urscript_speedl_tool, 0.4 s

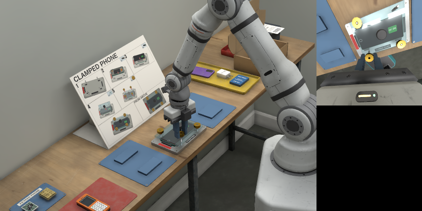R 6 1107 1560, 0 100 0, 79 0 62, 24. Base. Camera 1175, -4 53 85, 100 7 0

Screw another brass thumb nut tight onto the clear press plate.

speedl(in_tool([0.003, 0.000, 0.014, 0.00, 0.00, 0.00]), a=5)
rq_move(221)
set_base([0.000, 0.000, 0.000])
